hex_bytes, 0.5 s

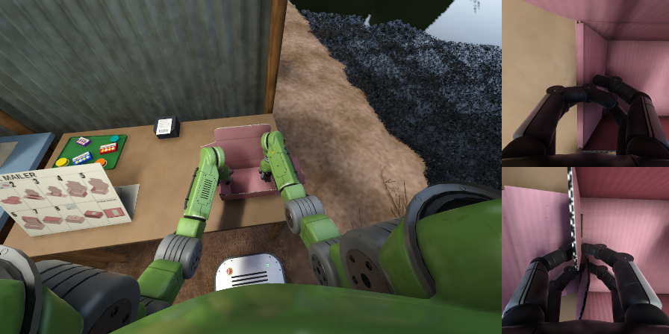R 91 798 425, 2 99 -10, -98 0 -18, 0, tips 18 -15 147, 18 1 141, -18 8 145, -18 -7 145. L -140 759 392, -2 98 17, 99 0 11, 0, tips 22 18 138, 18 21 98, -18 -17 147, -18 27 148. Base. Camera 816, 0 85 52, 100 0 0

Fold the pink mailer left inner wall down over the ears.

800800800800800800FFF80080080080079E7B680080080080081C7DD800800800800800800FFF7DB77A81680080080080081A7E480078A7D67FF800803
